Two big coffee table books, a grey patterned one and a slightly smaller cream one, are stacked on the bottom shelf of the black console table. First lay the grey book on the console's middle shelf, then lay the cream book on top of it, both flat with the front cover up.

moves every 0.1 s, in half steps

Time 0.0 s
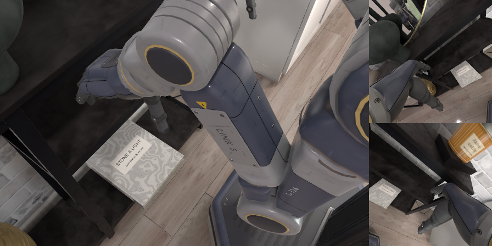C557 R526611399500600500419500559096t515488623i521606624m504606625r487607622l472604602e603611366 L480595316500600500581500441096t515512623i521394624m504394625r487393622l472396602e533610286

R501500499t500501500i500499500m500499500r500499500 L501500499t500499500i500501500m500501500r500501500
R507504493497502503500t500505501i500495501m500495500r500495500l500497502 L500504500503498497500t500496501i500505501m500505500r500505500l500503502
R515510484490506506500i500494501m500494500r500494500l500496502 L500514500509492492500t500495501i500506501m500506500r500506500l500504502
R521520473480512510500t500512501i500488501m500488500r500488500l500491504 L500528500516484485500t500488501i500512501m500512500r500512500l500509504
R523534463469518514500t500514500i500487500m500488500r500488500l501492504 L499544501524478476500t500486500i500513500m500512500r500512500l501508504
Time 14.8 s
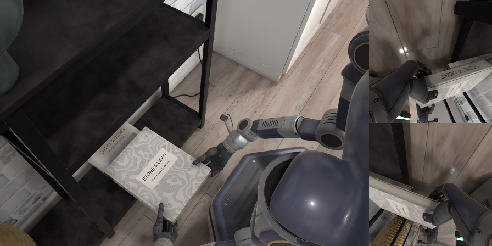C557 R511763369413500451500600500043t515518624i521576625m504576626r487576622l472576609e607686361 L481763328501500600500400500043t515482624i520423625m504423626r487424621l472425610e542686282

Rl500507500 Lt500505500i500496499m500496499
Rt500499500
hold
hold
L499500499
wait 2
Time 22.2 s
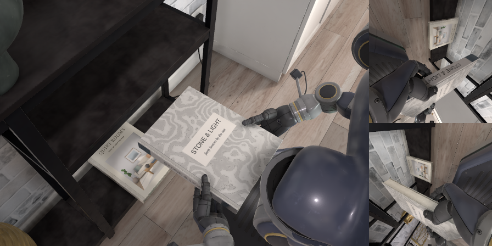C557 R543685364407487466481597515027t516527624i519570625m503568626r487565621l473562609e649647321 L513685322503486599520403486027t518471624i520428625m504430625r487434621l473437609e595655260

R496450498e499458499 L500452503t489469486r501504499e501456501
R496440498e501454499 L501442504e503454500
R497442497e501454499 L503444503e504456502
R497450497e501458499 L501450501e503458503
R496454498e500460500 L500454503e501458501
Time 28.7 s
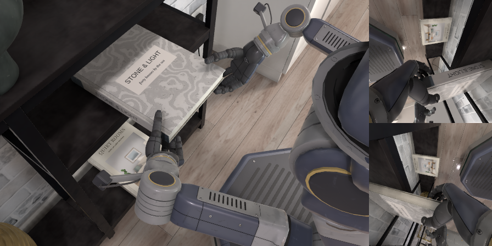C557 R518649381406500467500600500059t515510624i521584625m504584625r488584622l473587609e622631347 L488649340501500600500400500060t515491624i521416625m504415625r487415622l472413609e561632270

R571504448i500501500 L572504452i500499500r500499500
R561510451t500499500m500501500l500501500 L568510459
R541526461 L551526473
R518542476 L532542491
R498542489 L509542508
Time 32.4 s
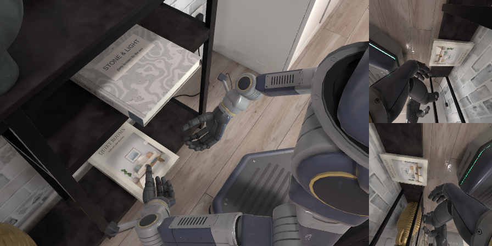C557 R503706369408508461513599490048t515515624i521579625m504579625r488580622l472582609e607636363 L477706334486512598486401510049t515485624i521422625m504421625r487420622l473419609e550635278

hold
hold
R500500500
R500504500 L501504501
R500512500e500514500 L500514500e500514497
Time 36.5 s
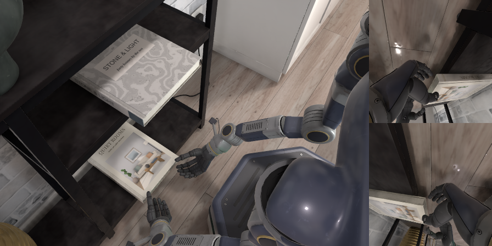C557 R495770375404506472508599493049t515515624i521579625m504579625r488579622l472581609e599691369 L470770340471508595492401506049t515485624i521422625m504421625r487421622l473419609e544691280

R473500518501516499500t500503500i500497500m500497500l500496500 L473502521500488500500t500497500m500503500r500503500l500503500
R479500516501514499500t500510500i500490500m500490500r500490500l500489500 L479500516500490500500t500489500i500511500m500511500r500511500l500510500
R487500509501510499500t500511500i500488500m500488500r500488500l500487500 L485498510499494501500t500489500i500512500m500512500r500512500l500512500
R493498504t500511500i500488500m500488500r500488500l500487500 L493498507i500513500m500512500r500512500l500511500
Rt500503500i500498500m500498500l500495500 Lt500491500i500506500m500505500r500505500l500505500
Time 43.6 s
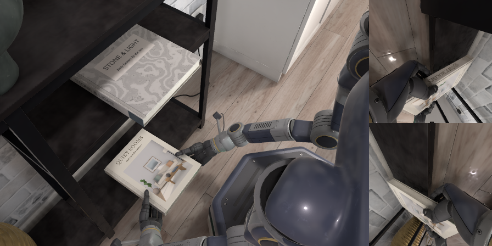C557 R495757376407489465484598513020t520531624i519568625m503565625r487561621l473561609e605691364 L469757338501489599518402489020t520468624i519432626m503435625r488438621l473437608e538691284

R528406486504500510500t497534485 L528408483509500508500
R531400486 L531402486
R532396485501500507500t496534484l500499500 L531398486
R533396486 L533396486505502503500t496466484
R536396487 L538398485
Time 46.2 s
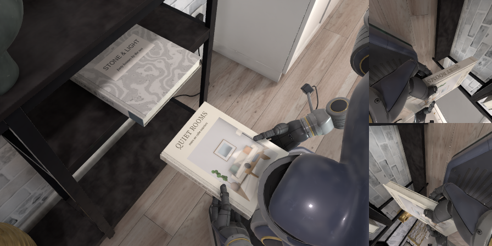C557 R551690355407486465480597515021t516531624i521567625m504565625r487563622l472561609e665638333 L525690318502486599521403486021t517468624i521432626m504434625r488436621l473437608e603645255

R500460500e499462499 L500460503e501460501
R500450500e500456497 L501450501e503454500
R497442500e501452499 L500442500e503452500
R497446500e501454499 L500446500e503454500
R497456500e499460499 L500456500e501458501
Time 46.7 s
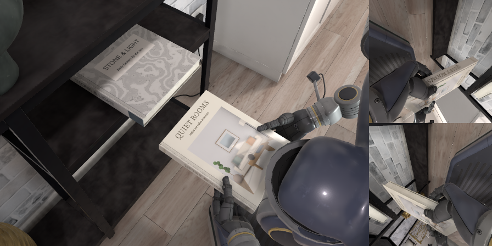C557 R551678355407486465480597515021t516531624i521567625m504565625r487563622l472561609e666626333 L525678318502486599520403486021t517468624i521432626m504434625r488436621l473437608e603633255

R499460499e499462499 L501460501e500460503
R497456500t492533484e499460499 L500458503t492468484e501460501
R500454500e499458499 L500454503e501458501
R499456499e499460499 L500456500e501458501
R497460500e499462499 L500460500e501460501
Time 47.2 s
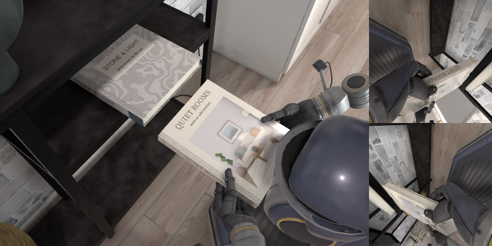C557 R551667355407486465480597515021t516531624i521567625m504566625r487563622l472561609e666615333 L525667318502486599520403486021t516469624i521432626m504434625r488436621l473437608e603622255

R497458500e499460499 L501458501e501458501
R499452501e499456499 L500452503e501456501
R499452499e500456497 L500452503e501456501
R499456499e499458499 L500456500e501458501
R499456499e499460499 L500458500e501458501
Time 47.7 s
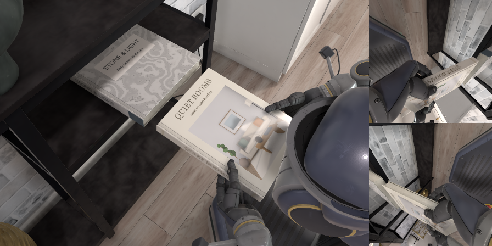C557 R551654355407486465480597515021t516531624i521567625m504566625r487563622l472561609e666603333 L525654318502486599520403486021t516469624i521432626m504434625r488436621l473437608e603611255

R497456500e499460499 L501456501e503458503
R497458500e499462499 L500458503e503460503
R497458500e499462499 L500458503e501460501
R499460499e499460499 L500460500e501460501
R499458499t492533485r500495498l501499500e497460497 L500458500e501458501
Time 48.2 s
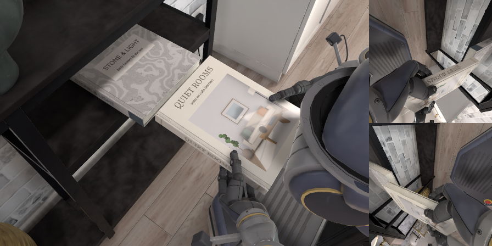C557 R551643355407486465480597515021t516531624i521567625m504566625r487563622l472561609e666593333 L525643317502486599520403486021t516469624i521432626m504434625r488436621l473437608e603600255

R499456499e497458497 L501456501e501456501
R499454501e499458499 L500454503e501456501
R499456501e499458499 L501454501e503456503
R497460500e499460499 L500458500e500458503
R499466499e497464500 L500466500e500462503
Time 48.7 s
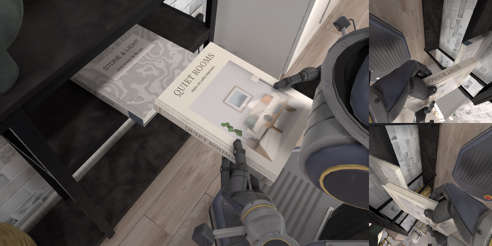C557 R551632355407486465480597515021t515530624i521567625m504565625r487563621l473561609e665581333 L525632317502486599520403485021t516469624i521432626m504434625r488436621l473437608e603588255

R499476499e499474499 L500476503e499474501
R499486499e499488499 L500486503e500486503
hold
hold
hold
hold
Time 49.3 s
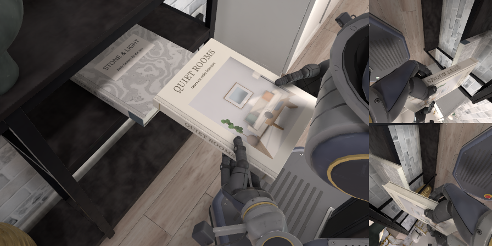C557 R551631355407486465480597515021t515530624i521567625m504565625r487563621l473561609e665578333 L524630318502486599520403486021t516469624i521432626m504434625r488436621l473437608e603585255

R484496509 L487496512
R466498522500500500500 L467498524500500500500
R441500539499500499500 L442500540499500499500
R422502551499500499500 L425502554499500499500
R413502559497500497500 L413504561499500499500t492468485i500525491r500505498
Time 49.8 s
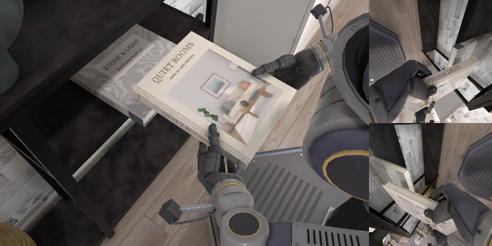C557 R537632364407487465481597513021t515530624i521567625m504565625r487563621l473561609e658594338 L511632327502487599518403487021t515469624i521432626m504434625r488436621l473437608e593599254

R413504559497502497500 L413504561497500497500
R417506555499502496500 L417506557497500497500
R426510549 L426508552499500499500
R439514540499502499500 L439514543499500499500
R454518533499502499500 L455518534499498499500
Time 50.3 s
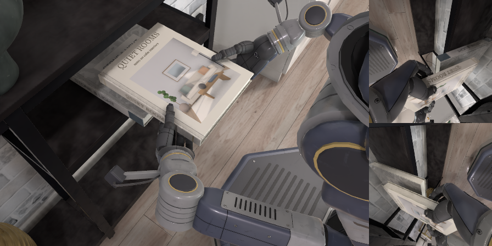C557 R517636378406490466486598510021t515530624i521567625m504566625r487563621l473561609e636617347 L491636340503490599513401490021t515469624i523432626m504434625r487436621l473437608e570619262

R467520524497500497500m500488496l499498500 L467520526499498499500
R475518517496500496500 L476518518496500498500
R484514509496500493500 L485514510493500495500
R493512504495500491500t497524491i500483495m501491497r501497499l500500499 L493512504493498493500t497476491i498518495m501508498r501503499
R499506499494500490500t498509498i500494499m501497499r500499500l501500500 L499508501492498491500t498491498i499506499m500503500r500501500
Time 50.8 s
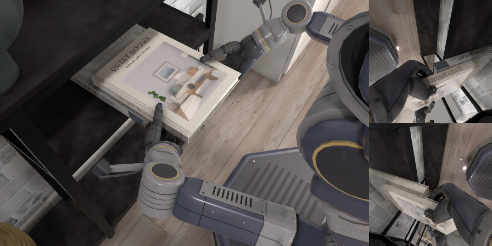C557 R512641381406495466493600505021t514530624i521567625m504566626r487565622l472563609e627622352 L486641344501495600507400495021t514469624i523433626m504433626r488435621l473436609e562623266

R500502497492502488500t501499500i500501500m500501500r500500499l501500500 L501504501491500490500t501501500i500499500m500499500r500500499l500499500
R502500496491500490500t501498500i500502500m500502500r500501500l500501500 L501500499492500491500t501502500i501497500m500498500r500499500l500499500
R502500496493500493500t501497500i500504500m500503500r500502500l500501500 L501500499493500493500t501502500i501496500m500497500r500498500l500498500
Rt500497500i500505500m500504500r500503500l499502499 Lt501503500i500495500m500496500r500497500l500497500
Rt500488500i500511500m500510500r500506500l499514499 Lt500513500i499490500m500490500r500489500l498491501
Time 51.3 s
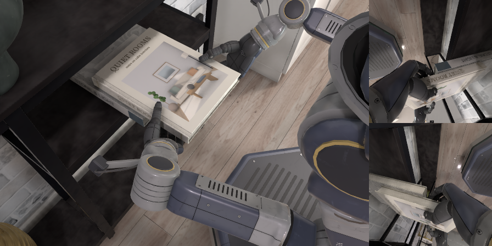C557 R512641381406500467499600500030t514526624i521572626m504570626r487568622l472567609e625623353 L486641344502500600500400500031t515474624i523428626m504429626r487431621l473432609e559624268

Rt500486500i500511500m500511500r500512500l499517500 Lt500515500i498490500m500489500r500487500l499484500
Rt501489500i500506500m500508499r500511500l500516500 Lt500511500i498494500m500493500r500490500
Rt501496500l501506500 Lr500496500l501492500
Ll500498500
Rl500499500
Rl500499500
Lt500499500
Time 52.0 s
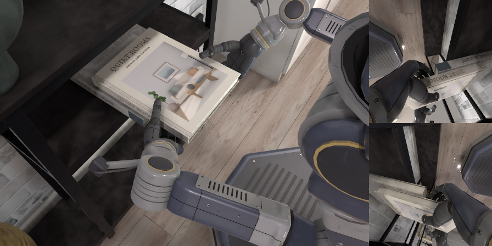C557 R512642381406500467500600500051t515514625i521580626m504580625r487580622l472583609e625623353 L486642344501500600500400500052t515487625i521420626m504420626r487420621l472417609e559624268

R503498497r501500500
hold
hold
hold
R513498491t500499500i500501500m500501500r500501500l500501500 L513498491t500501500m500499500r500499500
R529498482t500497500i500503500m500502500r500503500l500502500 L531498481t500503500i500498500m500497500r500497500l500498500
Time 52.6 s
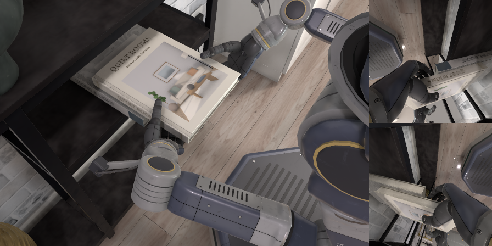C557 R514642380406500467500600500051t515514625i521580626m504580625r488580622l473583609e626622352 L487642343501500600500400500051t515486625i521420626m504420626r487420621l472417609e561624267

R550498466m500502500l500502500 L550498466
R567498454t500496500i500504500m500504500r500504500l500503500 L567498454t500503500i500497500m500497500r500497500l500497500
R574498448i500502500m500503500 L574500448t500503500i500497500m500498500r500498500l500498500
R572502449t500497500i500503500m500503500r500503500l500502500e579436465 L575502449t500503500i500497500m500497500r500497500
R561512454l500502500 L566510460l500498500
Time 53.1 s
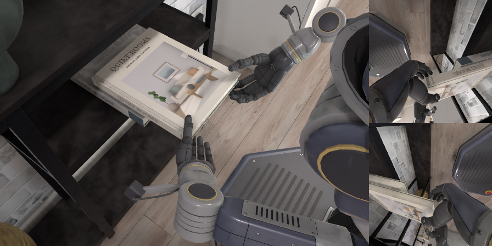C557 R529641370406500467500600500059t515510625i521584626m504584625r488585622l473586609e645610343 L502642333501501600500400501058t515490625i521417626m504417626r487416621l472414609e579612257

R545524463i500501500r500501500 L551524473501500499500e547454474
R521538473 L532540491e524474484
R502548485 L515548505e504496496
R486538499 L496538514
R474522513 L480522520
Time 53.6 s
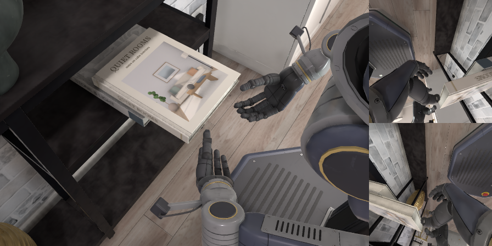C557 R535651363406500467499600500062t515508625i521585626m504585625r488586622l473588609e650605341 L511651330501500600500400500062t515491625i521415626m504415626r487414621l472412609e584607254

R465510521 L469510525
R460504527 L461502529
R458500531 L457498530
R455498534499500499500 L454498533t503500500
R453498534 L453500534t504500500
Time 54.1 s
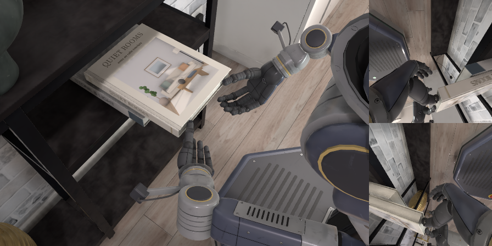C557 R525652370406500467500600500062t513508624i521585626m504585625r488586622l473588609e639615346 L501652337501500600500400500062t512491624i521415626m504415626r487414621l472412609e574616259

R453500534t503500500 L453500534
R454500533t504500500 L454500533t505500500
R457500533 L454498533
R457500533t505500500 L456498531t505500500
R457500533 L458500531t506500501
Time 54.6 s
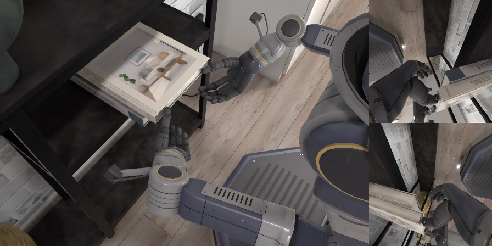C557 R512652378406500467500600500062t513508624i521585626m504585625r488586622l473588609e626622352 L489652346501500600500400500062t513491624i521415626m504415626r487414621l472412609e562623267

R461500529t505501500 L463500528
R470500524 L469500522
R481498514 L478500514t505500500
R490498509 L487498509
R496500504
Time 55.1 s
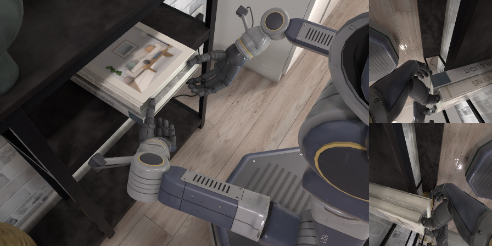C557 R505652384406500467500600500062t515508624i521585626m504585625r488586622l473588609e618625356 L482652351501500600500400500062t515492625i521415626m504415626r487414621l472412609e554626272

R499500501
hold
Lt504499500
R501498499
R506498495 L506500495
R513500488i500501500m500501500r500501500 L515500487t504500500i500499500m500499500r500499500l500499500
R530500479t502500501 L527500476t502501500
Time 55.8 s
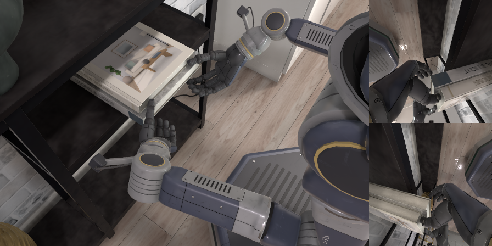C557 R506652383406500467500600500062t518508624i521585626m504585625r488586622l473588609e619625355 L483653350501500600500400500062t519492624i521415626m504415626r487414621l472412609e556625271

R543500473t498496500i500504500m500504500r500504500l500501500 L537498467t498504500i500495500m500496500r500496500l500498500
R557498474t497494500i500505500m500505500r500505500l500502500 L544498453t496505500m500495500r500495500l500496499
R568498477t497496500r500504500l500503499 L545500442r500497500l500497499
R578500479t498490500i500509500m500510500r500509500l500509496e564464467 L542500430t498510500i500491500m500491500r500491500l500492497
R582500484t499496500i500504500m500504500r500504500l500505498 L540498427t499505500i500496500m500496500r500496500l500496499
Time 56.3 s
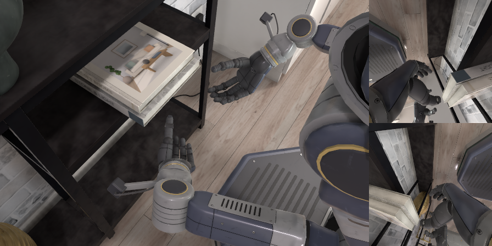C557 R522653377406500467500600500075t515502625i521592626m504592625r488592622l473590609e634618347 L493653337501500600500400500075t515498625i521409626m504408626r487408621l472407608e569620264

R580500488t500489499i500510499m500510500r500510500l499509496 L537500430t500511499i500489499m500489499r500491500l500491496
R570500491t500495500i500504500m500505500r500505500 L532500437t500505500i500495500m500495500l500496498e538476482
R552500492t500490498i500507499m500510500r500508500l499509495 L523500453t500510499i500492499m501490500r501493500l500493496
R532498493t500494499i500506499r500507500l499509495 L516500470i500495499r500494500l499495497
R516500497 L508500485r500494500
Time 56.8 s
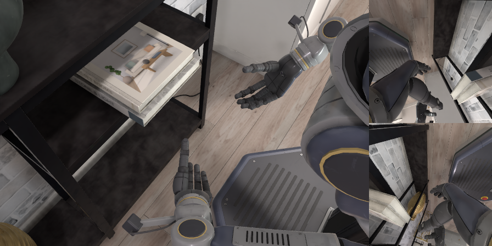C557 R539652374406500467500600500096t515490623i521603625m504604625r488604622l473599605e645609340 L501653322501500600500400500096t515511623i521397625m504395626r488397622l473399604e578614260

Ll499496498
hold
hold
hold
hold
R499500501
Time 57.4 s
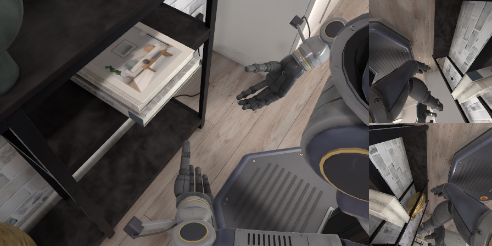C557 R539652374406500467500600500096t515488623i522606624m504606625r488607622l473601604e645609340 L501652322501500600500400500096t515512623i521396625m504394626r487393622l472395602e578614260

hold
R500502500
hold
hold
hold
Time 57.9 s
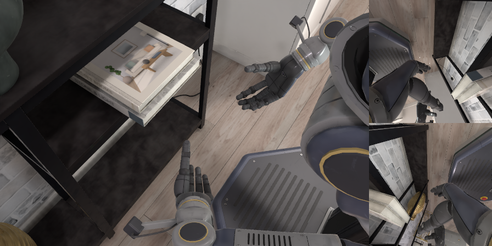C557 R539653374406500467500600500096t515488623i522606624m504606625r488607622l473601604e645609340 L501653322501500600500400500096t515512623i521396625m504394626r487393622l472395602e578614260

hold
hold
hold
hold
hold
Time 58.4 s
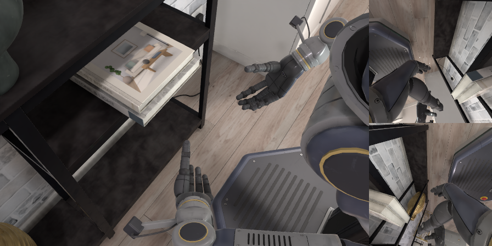C557 R539653374406500467500600500096t515488623i522606624m504606625r488607622l473601604e645609340 L501652322501500600500400500096t515512623i521396625m504394626r487393622l472395602e578614260

done
